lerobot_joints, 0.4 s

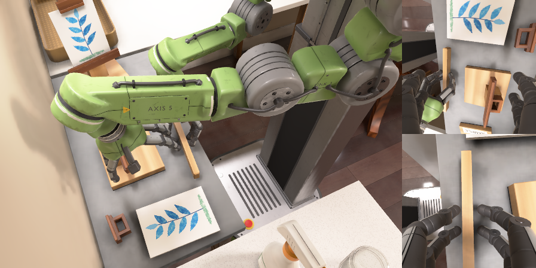R joints -18 -21 19 105 57 -113 63, 353 -19 26, 4 38 -92, 100 -10 1, 24, tips 18 -20 147, 18 20 146, -18 20 146, -18 -20 146. L joints -13 1 80 20 72 -151 -100, 487 68 177, -26 -9 -96, 96 1 -27, 126, tips 19 74 146, 18 -74 146, -18 -74 146, -18 74 147. Torso joints 771. Base. Camera 529 468 815, -24 -51 -83, -90 43 0
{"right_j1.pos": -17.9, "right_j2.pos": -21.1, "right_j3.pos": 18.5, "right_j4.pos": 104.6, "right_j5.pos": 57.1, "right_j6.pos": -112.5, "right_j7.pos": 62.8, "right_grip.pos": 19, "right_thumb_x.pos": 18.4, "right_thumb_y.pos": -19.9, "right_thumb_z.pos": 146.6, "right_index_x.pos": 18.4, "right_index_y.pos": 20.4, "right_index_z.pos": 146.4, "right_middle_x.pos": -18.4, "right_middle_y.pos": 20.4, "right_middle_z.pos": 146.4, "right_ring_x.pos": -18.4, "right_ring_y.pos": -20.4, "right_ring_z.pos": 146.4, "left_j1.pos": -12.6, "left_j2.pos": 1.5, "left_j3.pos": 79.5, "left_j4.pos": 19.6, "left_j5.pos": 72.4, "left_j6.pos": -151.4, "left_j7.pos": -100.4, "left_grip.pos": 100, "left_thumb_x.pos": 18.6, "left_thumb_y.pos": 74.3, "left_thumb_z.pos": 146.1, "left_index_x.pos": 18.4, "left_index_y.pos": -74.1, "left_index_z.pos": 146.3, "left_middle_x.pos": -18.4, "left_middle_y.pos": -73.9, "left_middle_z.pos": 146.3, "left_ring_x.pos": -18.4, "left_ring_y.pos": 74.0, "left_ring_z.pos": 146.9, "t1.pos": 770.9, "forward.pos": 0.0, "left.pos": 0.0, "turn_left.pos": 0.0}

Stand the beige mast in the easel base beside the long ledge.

{"right_j1.pos": -17.9, "right_j2.pos": -21.2, "right_j3.pos": 18.6, "right_j4.pos": 104.7, "right_j5.pos": 57.2, "right_j6.pos": -112.7, "right_j7.pos": 62.9, "right_grip.pos": 10, "right_thumb_x.pos": 18.4, "right_thumb_y.pos": -13.3, "right_thumb_z.pos": 147.0, "right_index_x.pos": 18.4, "right_index_y.pos": 13.2, "right_index_z.pos": 146.7, "right_middle_x.pos": -18.4, "right_middle_y.pos": 13.2, "right_middle_z.pos": 146.7, "right_ring_x.pos": -18.4, "right_ring_y.pos": -13.5, "right_ring_z.pos": 146.7, "left_j1.pos": -1.5, "left_j2.pos": -7.6, "left_j3.pos": 76.6, "left_j4.pos": 31.2, "left_j5.pos": 79.3, "left_j6.pos": -133.2, "left_j7.pos": -106.6, "left_grip.pos": 100, "left_thumb_x.pos": 18.6, "left_thumb_y.pos": 74.2, "left_thumb_z.pos": 146.2, "left_index_x.pos": 18.4, "left_index_y.pos": -74.2, "left_index_z.pos": 146.2, "left_middle_x.pos": -18.4, "left_middle_y.pos": -74.0, "left_middle_z.pos": 146.2, "left_ring_x.pos": -18.4, "left_ring_y.pos": 73.9, "left_ring_z.pos": 147.0, "t1.pos": 770.9, "forward.pos": 0.0, "left.pos": 0.0, "turn_left.pos": 0.0}
